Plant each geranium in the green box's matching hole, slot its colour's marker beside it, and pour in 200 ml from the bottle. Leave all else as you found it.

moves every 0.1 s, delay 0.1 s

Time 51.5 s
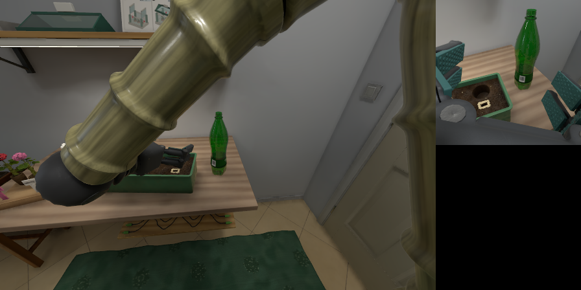C532 R467555344532528590587529460112e545467298 E500532

hold
E509500
E532500
E564500
E596500
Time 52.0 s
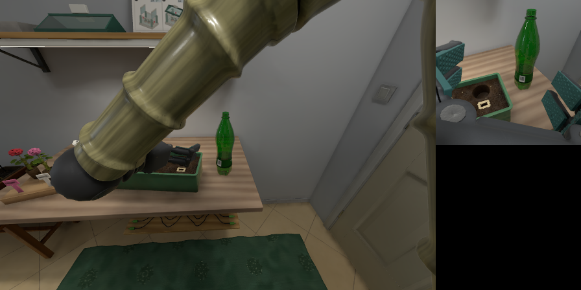C532 R475555347539528588584529454112e550467295 E505532

E622500
E635500
E635500
E621500
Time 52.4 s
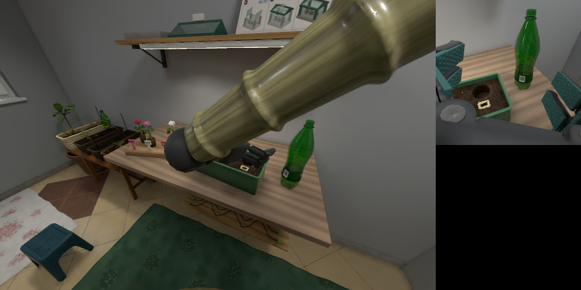C532 R528555347573528563556529422112e573467268 E530532

E596500
E561500
hold
hold
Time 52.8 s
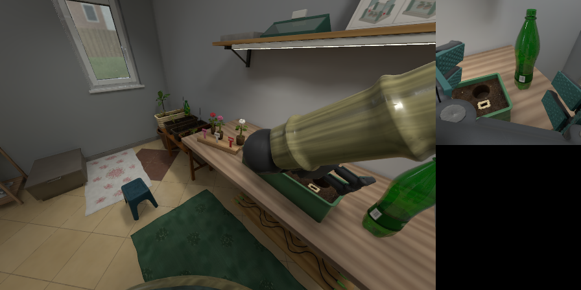C532 R578555322593528522514529405112e582467231 E557532

hold
hold
hold
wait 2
B494500500
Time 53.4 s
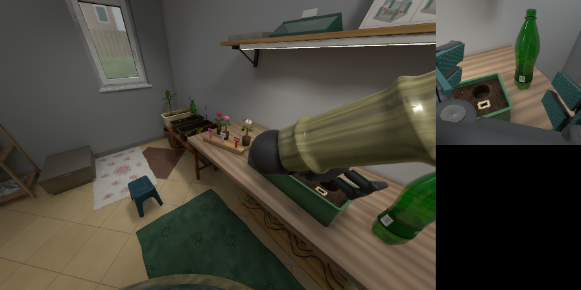C532 R581555320594528520512529405112e582467229 E558532

B483500500
B469500500
B457500500
B449500500
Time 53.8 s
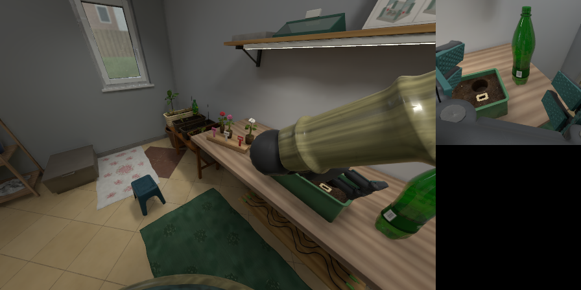C532 R581555320594528520512529405112e584467230 E558532

B443500499
B441500499
B443500500
B448500500
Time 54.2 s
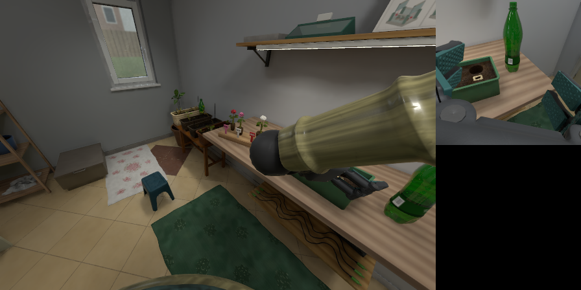C532 R581555320594528520512529405112e585467231 E558532

B457500500
B469500500
B483500500
B495500502
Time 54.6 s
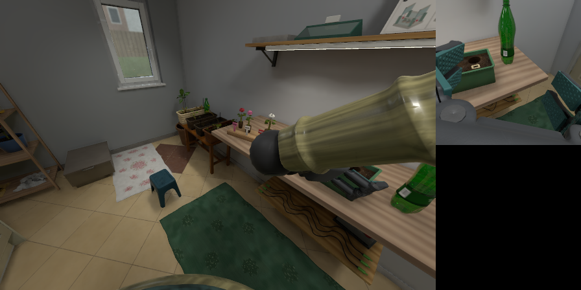C532 R581555320594528520512529405112e584467230 E558532

B500500509
B500500519
B500500529
R498499501 B501500538
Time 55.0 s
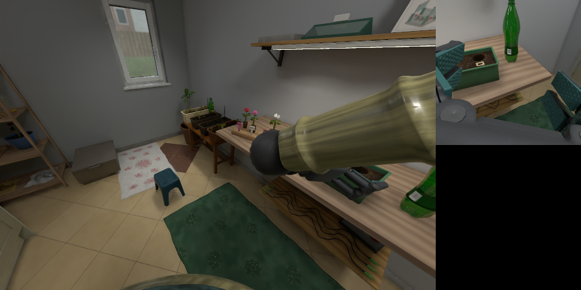C532 R581555320594528520512529405112e583467228 E558532

B501500547
B500500555
B500500562
R499500500 B500500569
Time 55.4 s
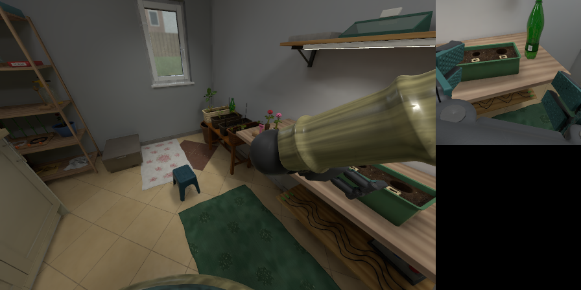C532 R580555320594528520512529405112e582466229 E558532

R500501501 B500500573
B500500576
B500500577
B500500579
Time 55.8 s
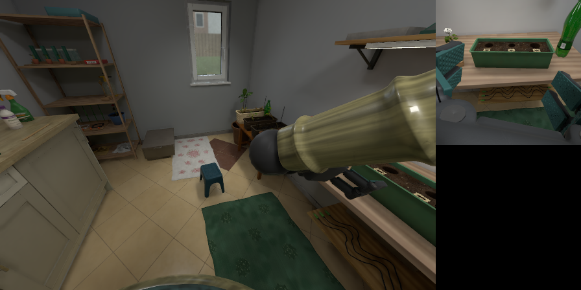C532 R580555320594528520512529405112e582467227 E558532

B500500579
B500500577
B500500573
B500500569
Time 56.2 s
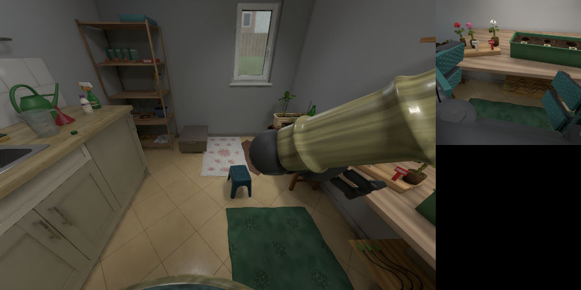C532 R580555320594528520512529405112e582467230 E558532

B500500563
B500500557
B500500549
B500500541
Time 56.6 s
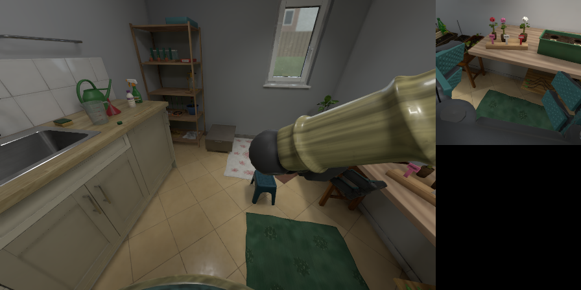C532 R580555320594528520512529405112e582467228 E558532

B500500532
B500500522
R501500499 B500500512
R501500498
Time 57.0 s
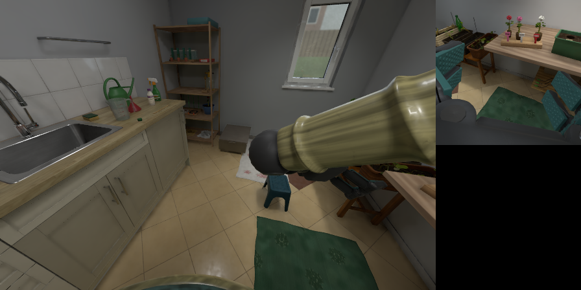C532 R580555320594528520512529405112e582467229 E558532

hold
hold
hold
hold
R500495500e500496500
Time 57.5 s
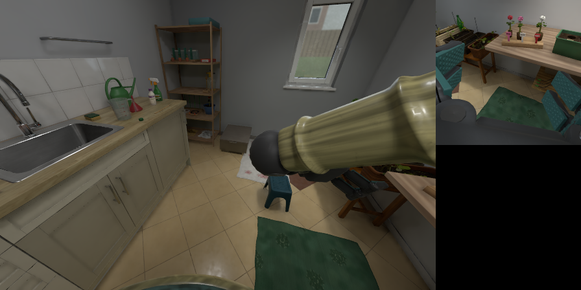C532 R581555320594528520512529405112e582466229 E558532

R500487500e500488500
R500480500e500481499
R499476500e499478498
R500476500e499478497
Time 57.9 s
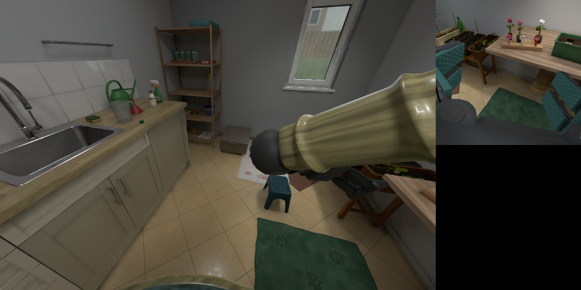C532 R581554320594528520512529405112e582466229 E558532

R500478500e500479499
R500484500e501481503
R500493500e501488505
hold
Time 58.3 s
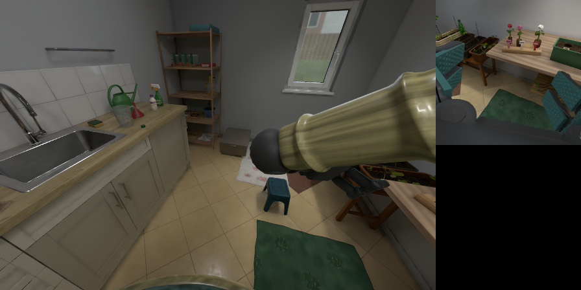C532 R581554320594528520512529405112e582466229 E558532

hold
hold
hold
E499500
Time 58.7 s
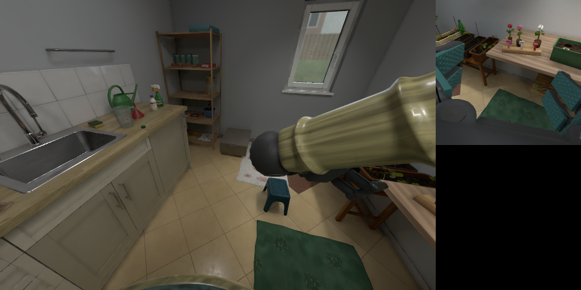C532 R581555320594528520512529405112e582467229 E558532

E488500
E465500
E435499
E405499
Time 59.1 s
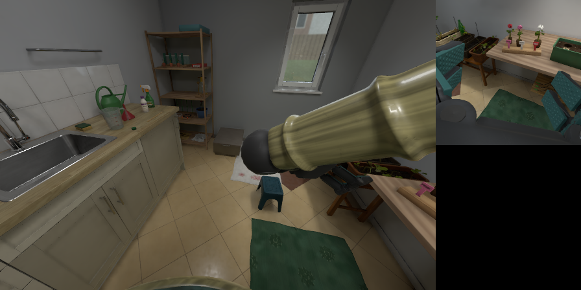C532 R573555326592528528520529406112e582467236 E554532

E379499
E359499
E347498
E343498
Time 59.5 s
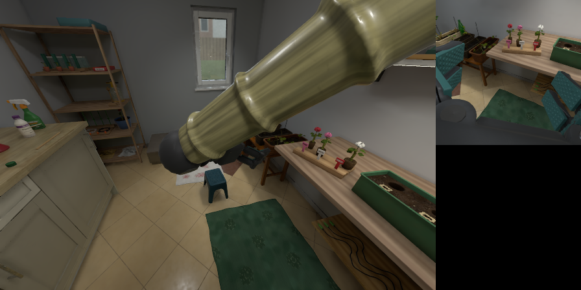C532 R514555349565528571564529429112e568467276 E523532

E348498
E362499
E385499
E414499
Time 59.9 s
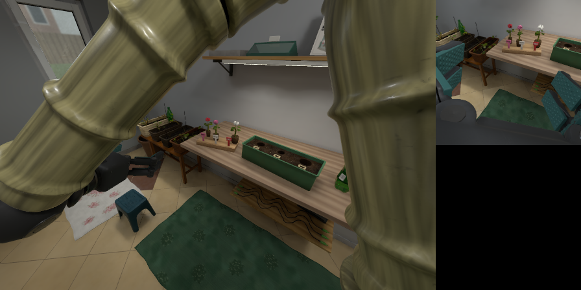C532 R439555332509528596594529483112e526467307 E486531

E448499
hold
hold
hold
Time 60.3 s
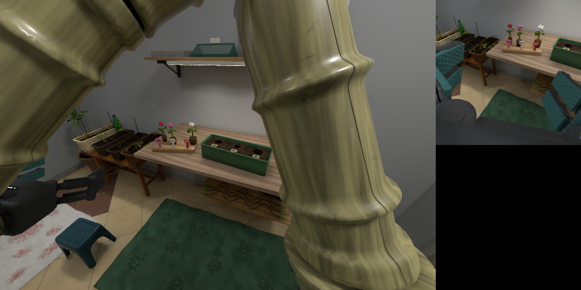C531 R417556315486528595596529505112e507467310 E472531

hold
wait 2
R503503511499497499466
R507506524499494498500
R512509537498491496500e532507533
